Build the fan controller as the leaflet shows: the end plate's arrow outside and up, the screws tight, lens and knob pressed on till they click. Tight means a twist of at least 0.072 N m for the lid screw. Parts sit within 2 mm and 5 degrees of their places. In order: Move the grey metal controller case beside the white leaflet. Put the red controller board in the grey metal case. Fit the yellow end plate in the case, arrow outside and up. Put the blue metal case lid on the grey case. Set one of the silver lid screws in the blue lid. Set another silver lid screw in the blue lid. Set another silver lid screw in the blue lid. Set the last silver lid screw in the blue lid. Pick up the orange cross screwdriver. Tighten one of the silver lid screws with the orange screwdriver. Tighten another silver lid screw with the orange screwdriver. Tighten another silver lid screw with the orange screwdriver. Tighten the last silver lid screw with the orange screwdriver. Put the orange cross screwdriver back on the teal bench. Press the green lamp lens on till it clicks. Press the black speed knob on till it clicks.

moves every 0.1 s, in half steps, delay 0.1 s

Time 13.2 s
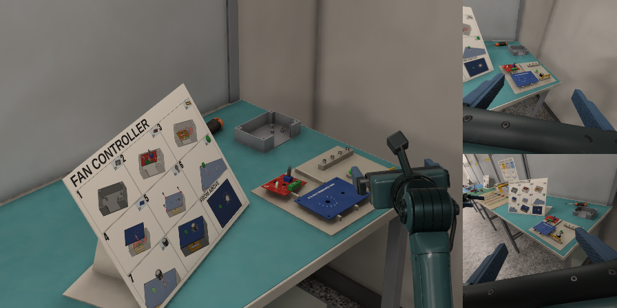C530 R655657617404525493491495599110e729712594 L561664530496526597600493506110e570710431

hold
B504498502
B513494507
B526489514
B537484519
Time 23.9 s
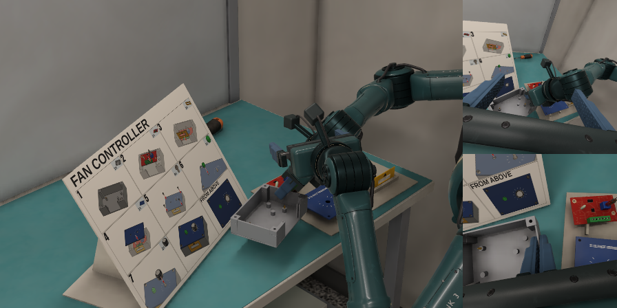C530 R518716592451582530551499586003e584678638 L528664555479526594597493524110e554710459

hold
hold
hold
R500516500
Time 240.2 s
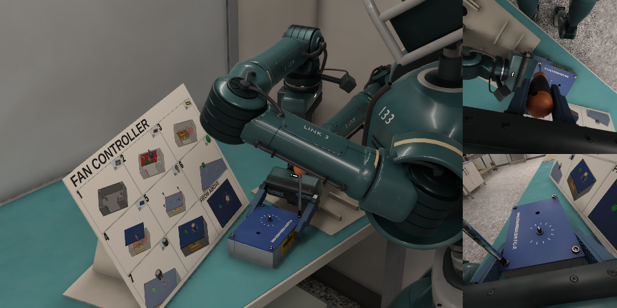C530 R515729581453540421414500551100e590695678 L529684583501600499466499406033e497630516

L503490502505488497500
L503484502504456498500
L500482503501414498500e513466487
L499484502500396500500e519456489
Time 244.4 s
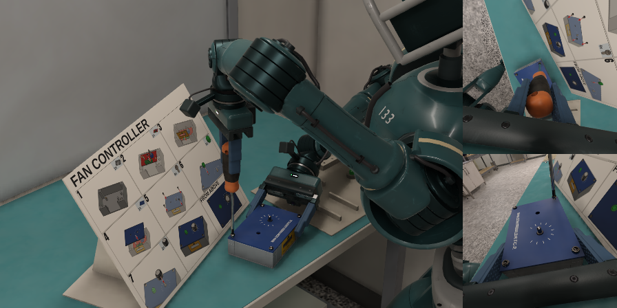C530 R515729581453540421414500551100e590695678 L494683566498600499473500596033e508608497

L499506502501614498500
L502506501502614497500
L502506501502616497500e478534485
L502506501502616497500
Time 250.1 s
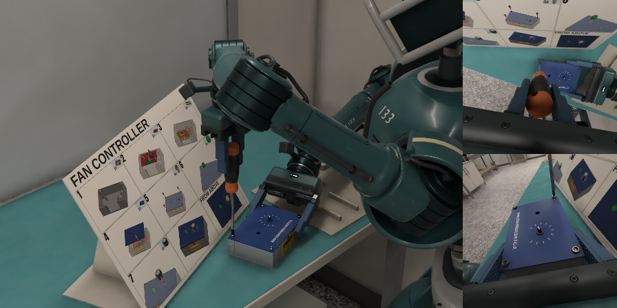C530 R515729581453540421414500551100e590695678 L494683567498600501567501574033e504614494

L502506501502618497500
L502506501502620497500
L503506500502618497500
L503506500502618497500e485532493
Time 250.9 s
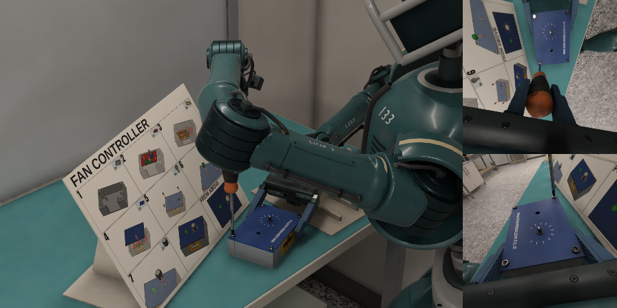C530 R515729581453540421414500551100e590695678 L495684566501600501558500419033e496628492

L501506498502620497500
L501506498502618497500e492524501
L500506500500618497500
L500506500500620497500
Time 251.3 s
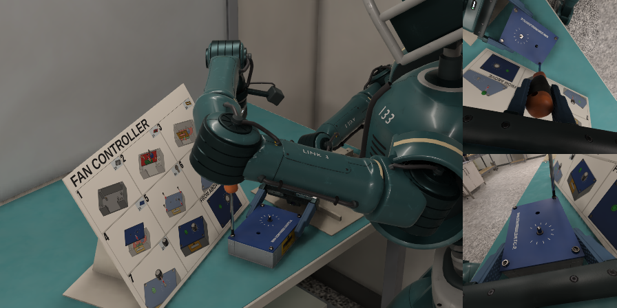C530 R515729581453540421414500551100e590695678 L495684566501600500473500404033e494633492

L498506499500610497500
L498504499501568498500
L500504500501526498500
hold
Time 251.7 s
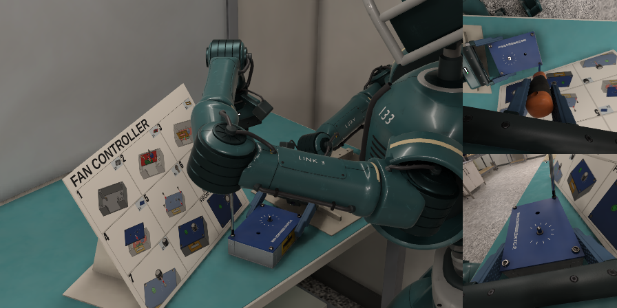C530 R515729581453541421414500551100e590695678 L494684566501600498416500447033e493637493

hold
L500498500
L500494500500492500500e502490497
L500492500500452500500e505482497
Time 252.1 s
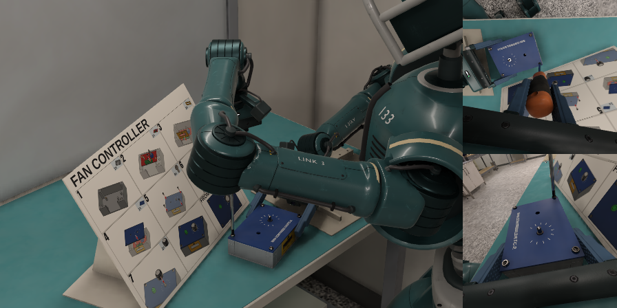C530 R515729581453540421414500551100e590695678 L494684566501600498415500448033e493637493

L502496501500408500500e507480495
L502500501499388502500
L500498500500384503500
L500500500500384503500e509476495
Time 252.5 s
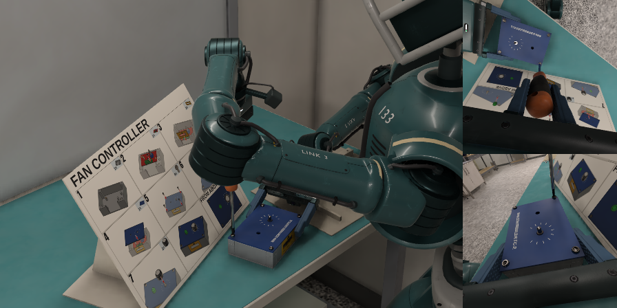C530 R515729581453541421414500551100e590695678 L495683566502600499468500405033e494633492

L500500500500384500500
L500498503500384500500
L499498502499384502500e513472500
L500500500499384502500
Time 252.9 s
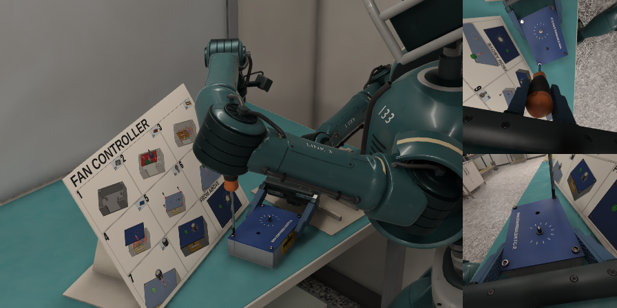C530 R515729581453541421414500551100e590695678 L495683567502600501554500416033e496629491

L500500500499384502500
L497500500499384502500e517468501
L499500502499384502500
L500498500500384503500
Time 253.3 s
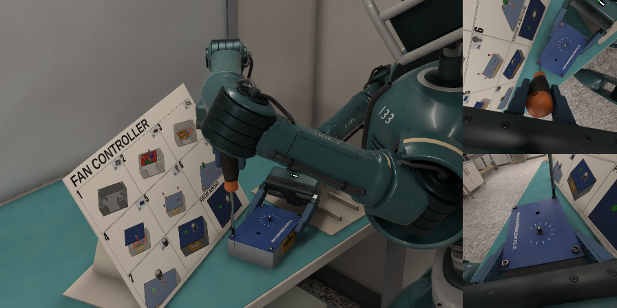C530 R515729581453541421414500551100e590695678 L494683567500600502599500489033e499622492

L498498499500384503500
L498500499499384502500e523464510
L498500499499384502500
L498498499499384502500
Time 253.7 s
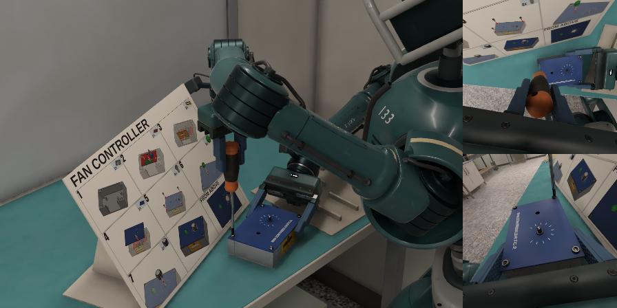C530 R515729581453541421414500551100e590695678 L494683567498600501571500571033e503615493

L500500497499382502500e528466517
L500500500499384502500
L501498498499384502500
L500498497499384502500e534464522
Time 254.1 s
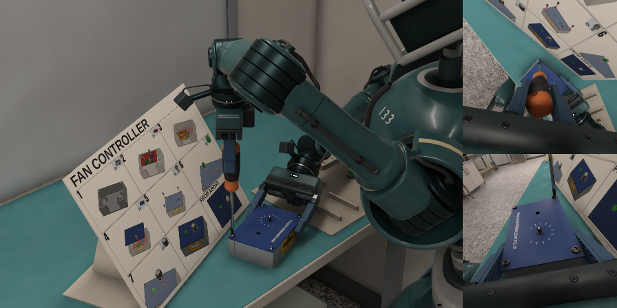C530 R515729581453541421414500551100e590695678 L494683566498600500489500599033e509608496

L498500499499392502500
L500506500499434502500
L500510500500486500500
L498508499500546500500
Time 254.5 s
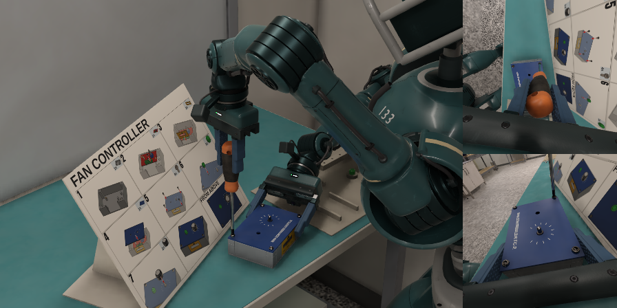C530 R515729581453541421414500551100e590695678 L494683566499600498433500574033e515602501

L500508500501594498500
L499506502501616498500
L499506502501620498500
L500506500501620498500e472534480
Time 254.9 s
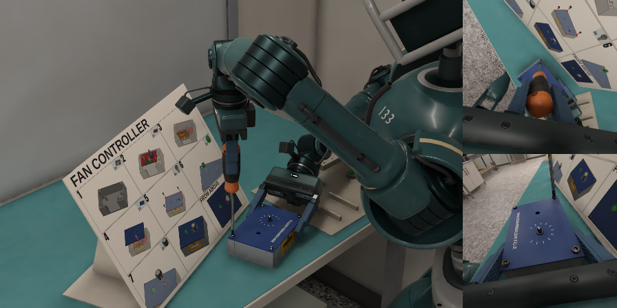C530 R515729581453541421414500551100e590695678 L494684567498600499495501600033e510607498

L500506500501618498500
L502506501502618497500
L502506501502620497500e474536484
L502506501502620497500
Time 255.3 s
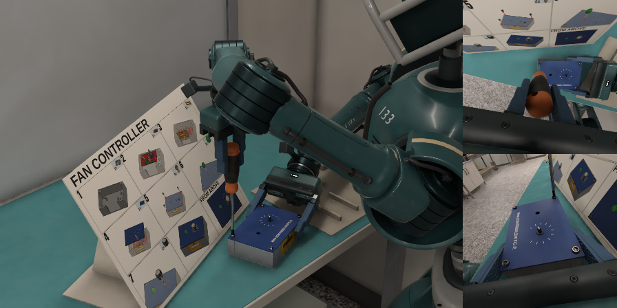C530 R515729581453541421414500551100e590695678 L494684567498600501575501566033e504614494

L502506501502618497500
L502506501502618497500e480536489
L503506500502618497500
L503506500502618497500
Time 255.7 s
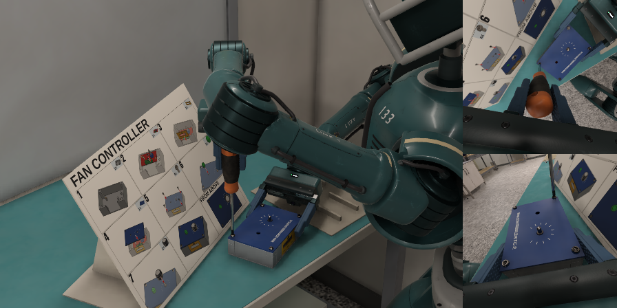C530 R515729581453541421414500551100e590695678 L494684567500600501599501483033e500621492

L501506498502618497500e484532495
L500506500501620496500
L500506500501620496500
L501506498502618497500e488528498
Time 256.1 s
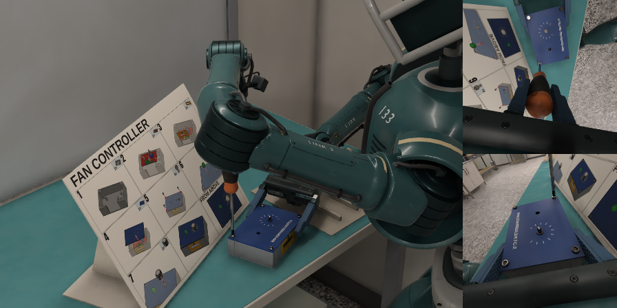C530 R515729581453541421414500551100e590695678 L495684566501600500548500412033e496627492

L501506498502618497500
L500506500500618497500
L498506499500620497500e492524501
L498506499502618497500
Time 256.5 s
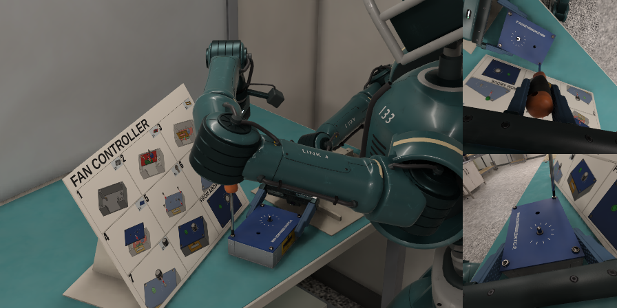C530 R515729581453541421414500551100e590695678 L495684566501600499462499408033e494633492

L498506499501610498500
L500506500501568498500
L500506500501524498500
hold
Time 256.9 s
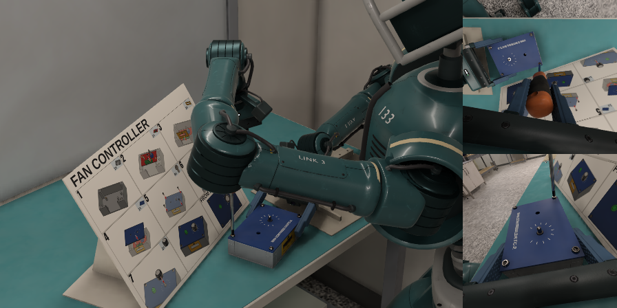C530 R515729581453541421414500551100e590695678 L494684566501600498415500448033e493637493

hold
L500498500
L500494500500494500500
L500492500500452500500e505484497
L502496501500406500500e508476496
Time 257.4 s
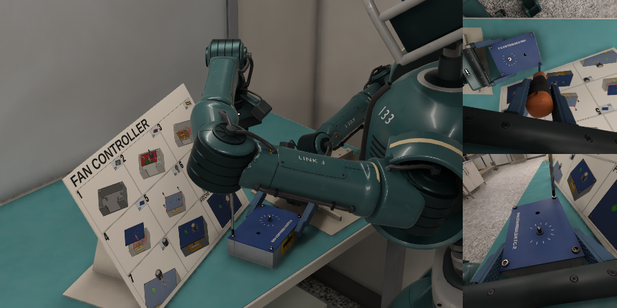C530 R515729581453541421414500551100e590695678 L494683566501600498418500442033e493637493

L502498501499388502500
L499500502499386502500
L499500502499384502500
L500500500499382502500e511474496
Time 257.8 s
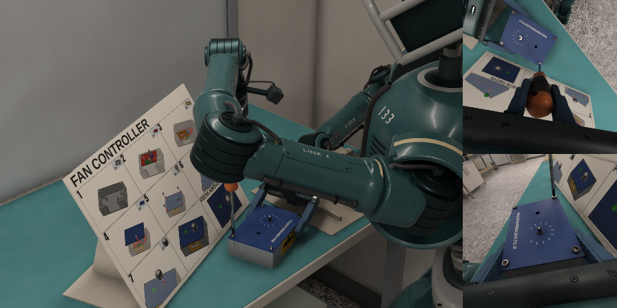C530 R515729581453541421414500551100e590695678 L495683566502600500490500401033e494632492

L502498501500384503500
L502500501500386503500
L499500502500384500500e514472498
L497500500500384500500
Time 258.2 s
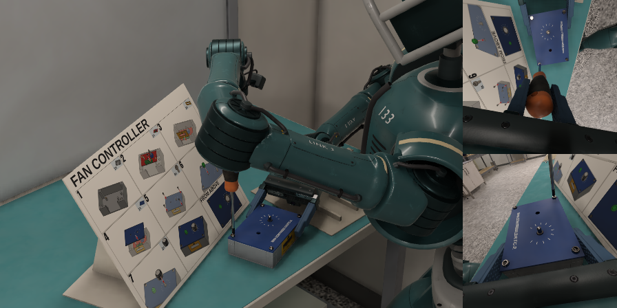C530 R515729581453541421414500551100e590695678 L495683567501600501571500430033e497627491

L499498502499384502500
L500498500499384502500e517468504
L498500499499384502500
L498500499499384502500
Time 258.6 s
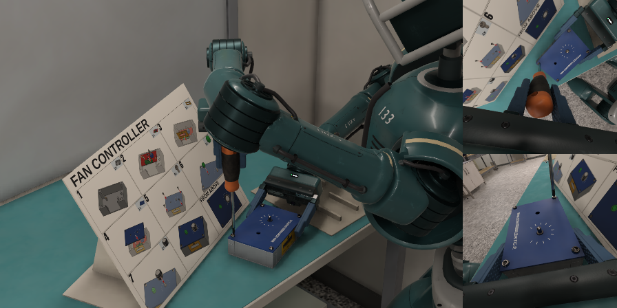C530 R515729581453541421414500551100e590695678 L494683567500600502599500512033e500620492

L498500499499384502500e523466510
L498500499498384503500
L498500499498384503500
L498500499500384503500
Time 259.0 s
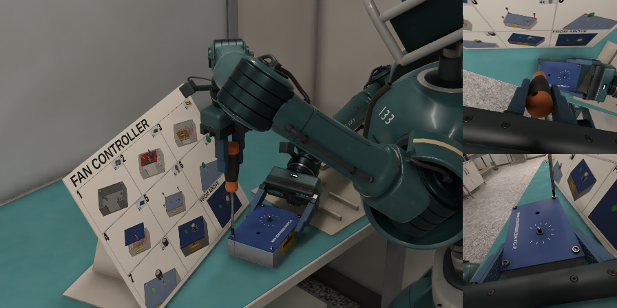C530 R515729581453541421414500551100e590695678 L494683567498600501553500585033e505613494

L498498499500384503500e530462517
L501498498499384502500
L501498498499384502500
L500502497499392502500
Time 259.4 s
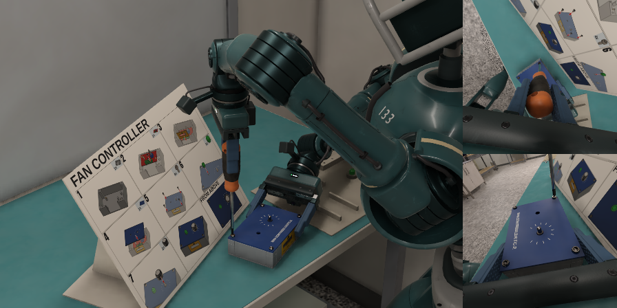C530 R515729581453541421414500551100e590695678 L494683566498600499467500594033e511605498

L498506499500434500500
L500510500500486500500
L500508500500546500500
L499508502500596500500e474524484
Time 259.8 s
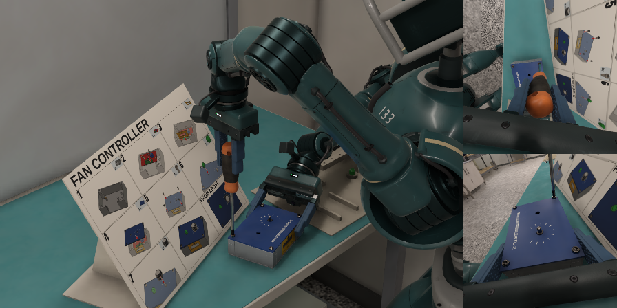C530 R515729581453541421414500551100e590695678 L494684566499600499437500578033e514602501

L499506502501614498500e471530479
L499506502501618498500
L500506500501618498500
L500506500501620498500
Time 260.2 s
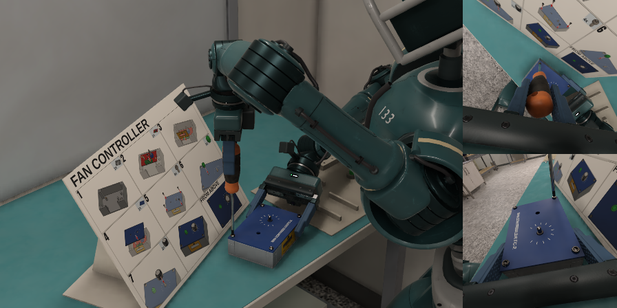C530 R515729581453540421414500551100e590695678 L494684567498600499517501598033e509608497

L500506500502620497500e474536482
L502506501502618497500
L502506501501618498500
L502506501501620498500e479536488
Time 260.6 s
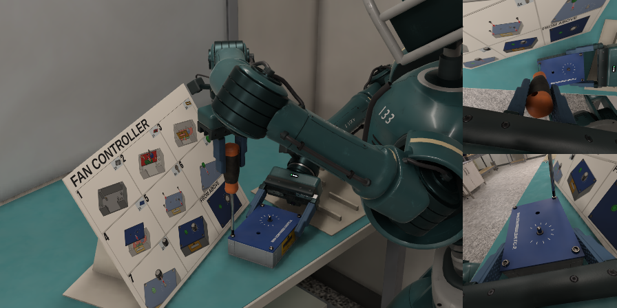C530 R515729581453541421414500551100e590695678 L494684567498600501588501548033e503615493

L500506500502618497500
L500506500502618497500
L501506498502620497500e482532493
L503506500502620497500
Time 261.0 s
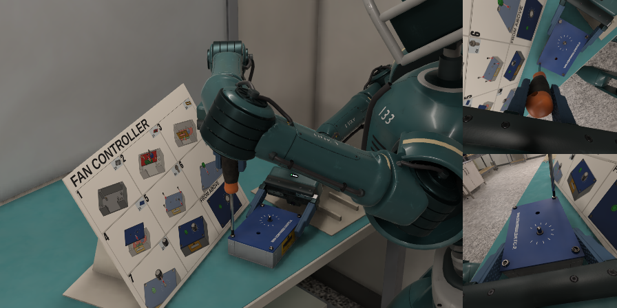C530 R515729581453541421414500551100e590695678 L494684567500600501592500462033e499623492

L503506500501618498500
L500506500501618496500e487530500
L498506499501618496500
L501506498501618498500
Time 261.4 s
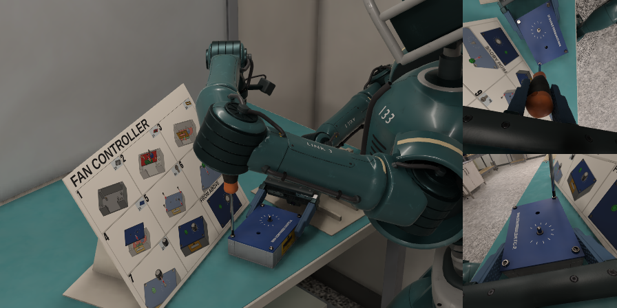C530 R515729581453541421414500551100e590695678 L495684566501600500528500404033e496629492

L501506498501618498500e490526500
L498506499500618497500
L498506499500618497500
L498506499500612497500e493520502
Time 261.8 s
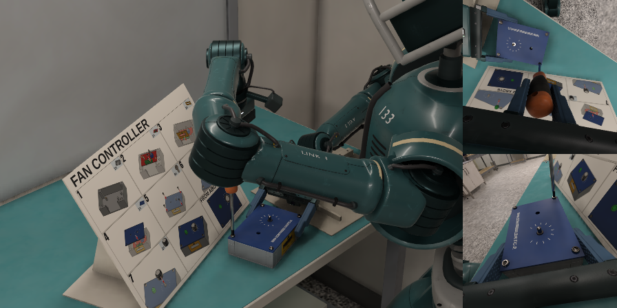C530 R515729581453541421414500551100e590695678 L495684566501600499443499418033e494634492

L498506499501570498500
hold
L500506500500506500500
hold
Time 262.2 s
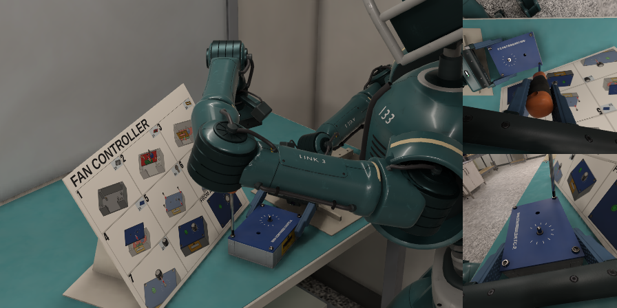C530 R515729581453541421414500551100e590695678 L495684566501600498415500448033e493636493

hold
L498498499
L498494499501492498500
L500492500500450500500
L502496501499406502500
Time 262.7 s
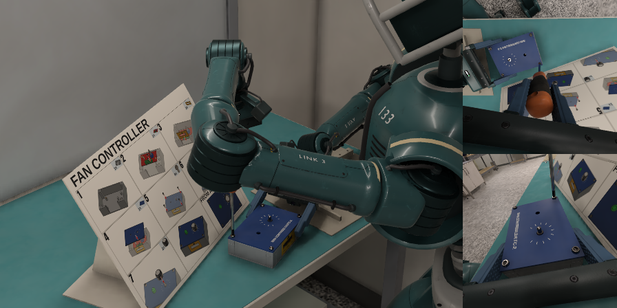C530 R515729581453540421414500551100e590695678 L494684566501600498416500446033e493636493

L502500501499390502500e508476496
L500500503502384501500
L500498500500384503500
L500500500499384502500e511476496
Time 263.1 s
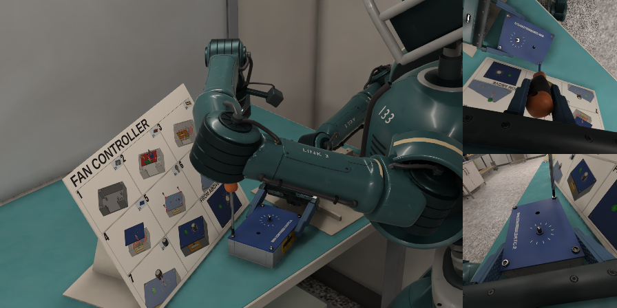C530 R515729581453540421414500551100e590695678 L495683566502600500479500402033e494632492

L499500502500384500500
L499498502500384500500
L500498500499384502500e514470498
L500500500499384502500
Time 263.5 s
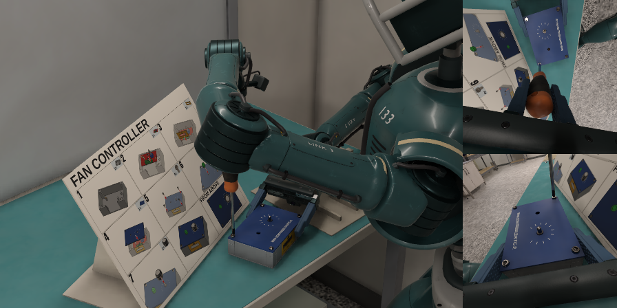C530 R515729581453540421414500551100e590695678 L494683566502600501563500422033e497627491

L499500502500384503500
L499500502499384502500e519466505
L500500500499384502500
L498498499499384502500
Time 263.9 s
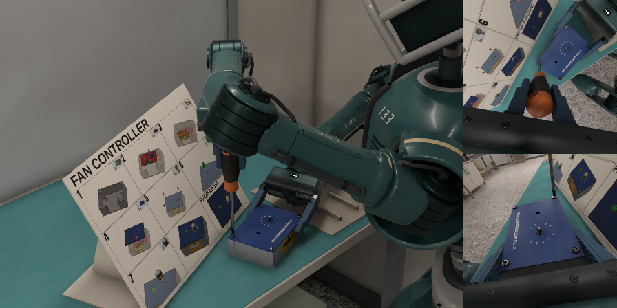C530 R515729581453540421414500551100e590695678 L494683567500600502600500501033e500620492

L498500499499386502500
L498500499499384502500e524464514
L498498499499384502500
L498498499499384502500
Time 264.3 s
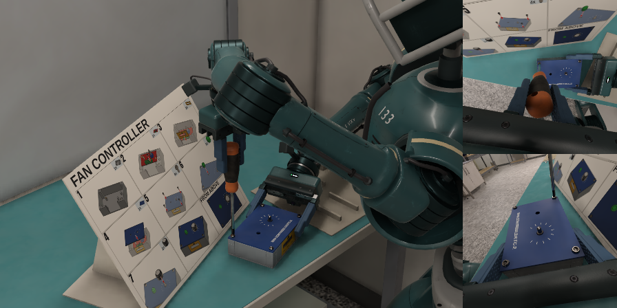C530 R515729581453540421414500551100e590695678 L494683567499600501562500578033e505613494

L500500497499384502500
L500500497499384502500e534462522
L500500497498384503500
L500500500498392503500
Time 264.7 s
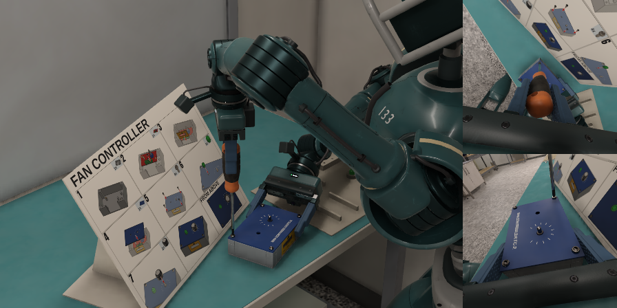C530 R515729581453540421414500551100e590695678 L494683566499600500478500597033e511605498

L500506500499432502500
L498510499500486500500
L498508499501546498500
L500508500501596498500
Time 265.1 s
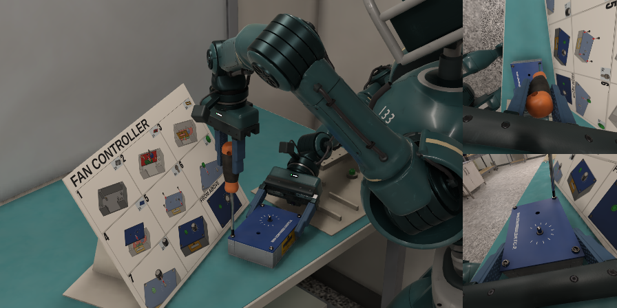C530 R515729581453540421414500551100e590695678 L494684566499600498434500575033e515601501

L500506500501616498500
L500506500501618498500
L499506502501618498500e472534480
L499506502501618498500
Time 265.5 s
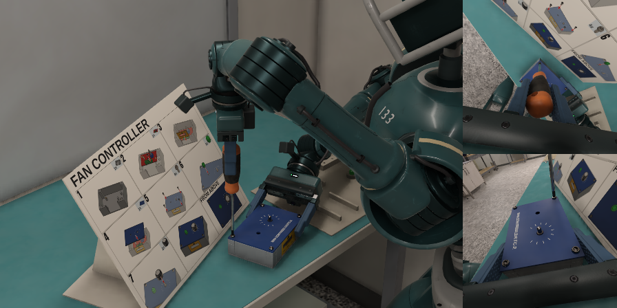C530 R515729581453540421414500551100e590695678 L494684566498600500507500600033e508608497

L502506501502618497500
L502506501502618497500e474536484
L502506501502620497500
L502506501502618497500
